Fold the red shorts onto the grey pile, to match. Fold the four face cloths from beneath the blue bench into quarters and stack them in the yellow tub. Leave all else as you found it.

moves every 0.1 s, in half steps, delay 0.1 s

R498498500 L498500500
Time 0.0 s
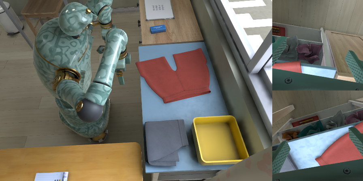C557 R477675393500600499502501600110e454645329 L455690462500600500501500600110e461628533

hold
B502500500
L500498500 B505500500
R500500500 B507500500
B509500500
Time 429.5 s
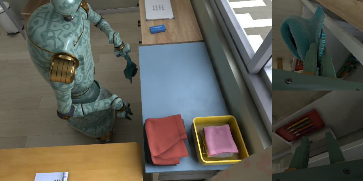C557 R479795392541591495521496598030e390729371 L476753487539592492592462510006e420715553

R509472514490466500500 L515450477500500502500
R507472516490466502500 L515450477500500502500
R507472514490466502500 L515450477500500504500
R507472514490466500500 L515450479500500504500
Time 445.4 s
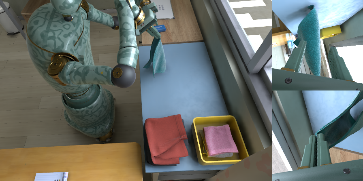C557 R522647427565576503424565496003e484634359 L518684490526546415590457504043e453710538

R518460499500500494500 L496502504486506499500
hold
hold
R498498500
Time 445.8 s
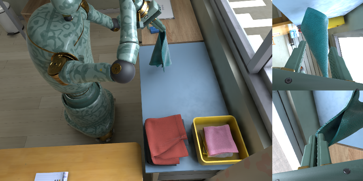C557 R526638427568573503427568496003e484631361 L517685490522537409590457504043e451712537

hold
hold
hold
hold
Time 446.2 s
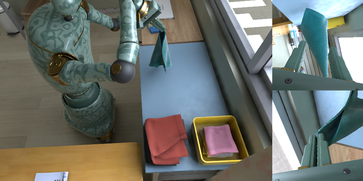C557 R526638427568573503427568496003e484631361 L517685490522537410590457504043e451712537

hold
hold
hold
hold
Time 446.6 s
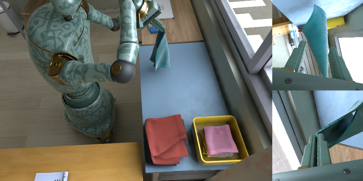C557 R526638427568573503427568496003e484631361 L517685490522537410590457504043e451712537

hold
hold
hold
hold
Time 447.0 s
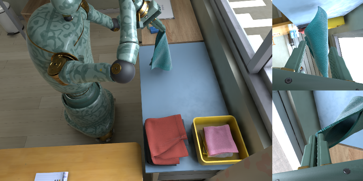C557 R526638427568573503427568496003e484631361 L517685490522537410590457504043e451712537

hold
hold
hold
hold
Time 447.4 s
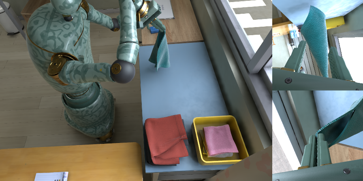C557 R526638427568573503427568496003e484631361 L517685490522537410590457504043e451712537

hold
hold
hold
hold
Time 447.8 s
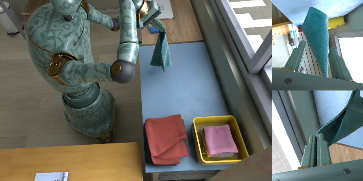C557 R526638427568573503427568496003e484631361 L517685490522537410590457504043e451712537

hold
hold
hold
hold
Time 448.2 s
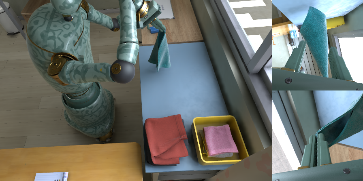C557 R526638427568573503427568496003e484631361 L517685490522537410590457504043e451712537

hold
hold
hold
hold
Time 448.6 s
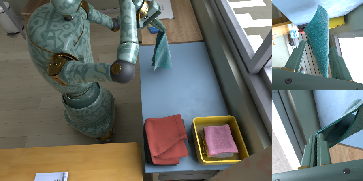C557 R526638427568573503427568496003e484631361 L517685490522537410590457504043e451712537

hold
hold
hold
hold
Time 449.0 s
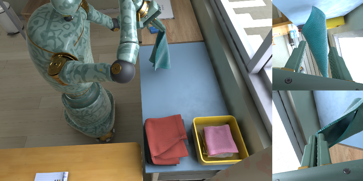C557 R526638427568573503427568496003e484631361 L517685490522537410590457504043e451712537

hold
hold
hold
hold
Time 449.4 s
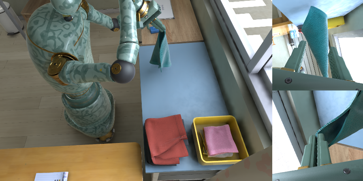C557 R526638427568573503427568496003e484631361 L517685490522537410590457504043e451712537

hold
hold
hold
hold
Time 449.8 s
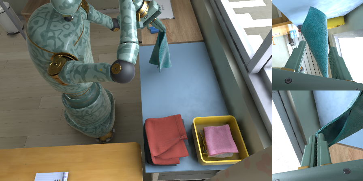C557 R526638427568573503427568496003e484631361 L517685490522537410590457504043e451712537

hold
hold
hold
hold
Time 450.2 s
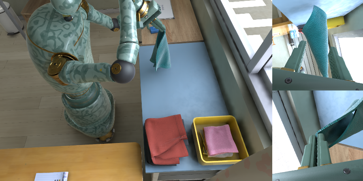C557 R526638427568573503427568496003e484631361 L517685490522537410590457504043e451712537

hold
hold
hold
hold
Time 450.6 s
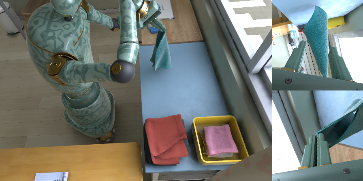C557 R526638427568573503427568496003e484631361 L517685490522537410590457504043e451712537

hold
hold
hold
hold
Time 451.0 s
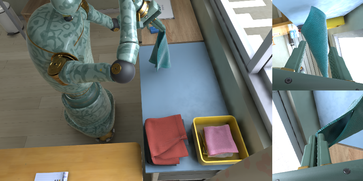C557 R526638427568573503427568496003e484631361 L517685490522537410590457504043e451712537

hold
hold
hold
hold
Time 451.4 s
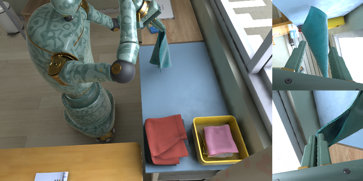C557 R526638427568573503427568496003e484631361 L517685490522537410590457504043e451712537

hold
hold
hold
hold
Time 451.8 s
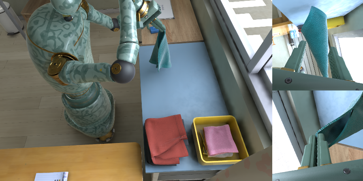C557 R526638427568573503427568496003e484631361 L517685490522537410590457504043e451712537

hold
hold
hold
hold
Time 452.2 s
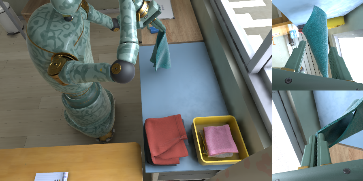C557 R526638427568573503427568496003e484631361 L517685490522537410590457504043e451712537

hold
hold
hold
Le491492526
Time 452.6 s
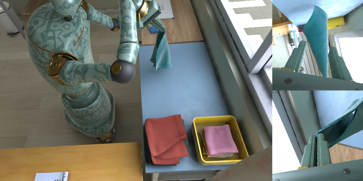C557 R526638427568573503427568496003e484631361 L517685490522537410590457504043e451712537

Le482480551
Le480472563
Le480466561
R500498494498504502500 L498500496498496502500e480476545
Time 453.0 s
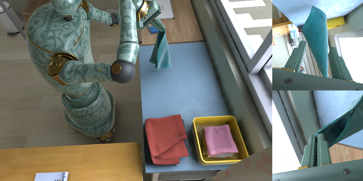C557 R526638427568573503427568496003e484631361 L517685490522537410590457504043e448709545

R503498484494508504500 L493498486494490506500e479496519
R503496476490512506500 L489500478492486512500e480514501
R503494472490514508500 L487500475489486514500
R503494474490514508500 L487500475489486514500
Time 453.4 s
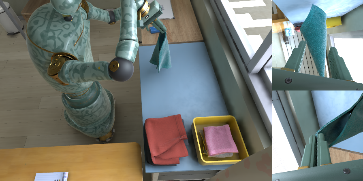C557 R527638423565576495424565498003e483628361 L516685487526535410592462512043e444707551

R503496474490514508500 L489498478492484512500
R503496474488514508500 L489500478492484512500
R503494472488514508500 L487500477489484514500
R503494474490514508500e480460505 L487500475489486514500
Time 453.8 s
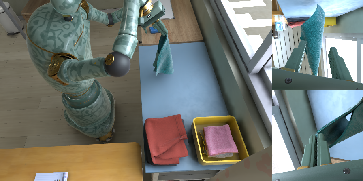C557 R528637418560578483421561500003e480622362 L514686482533531411593472525043e441710549

R501494474490514508500e480460507 L487500475491486514500
R501494474490514508500 L489500476491486514500
R501492474490514508500 L489500478492484512500
R503494474490514510500 L489502478492484512500
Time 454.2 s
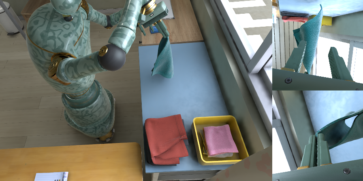C557 R529637413553580471418556504003e477615363 L512686477540529413592483536043e437714548

R503494474490514510500e483470515 L487502477491486514500
R503496474490514508500e481468515 L487502471492486510500
R503500472488514508500e483472515 L489502466492486504500
R503504470488514510500e485476519 L489500462492488502500e490530458
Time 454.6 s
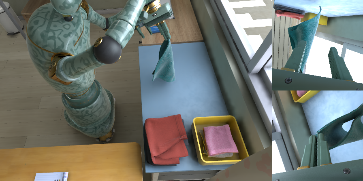C557 R530636407545580460415551508003e474609366 L509687472547527416588492547043e435717545

R503506470488514512500e489480522 L490502460492488500500
R503506472488512512500 L492502460494488500500
R503506472488512512500 L490500460494488500500
R503506472488512512500e495488524 L489500462492488500500
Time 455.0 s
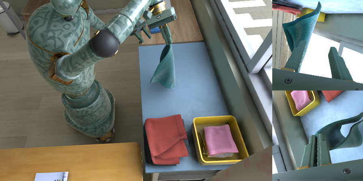C557 R531638401534579449412545512003e472605370 L508687463555523419583495555043e432723535

R503506472486514511500e493488528 L489502462492488500500
R503504472486514509500 L489500462494488500500
R503506472488512510500 L490502460494488500500
R505506472488512512500 L492500460494488498500
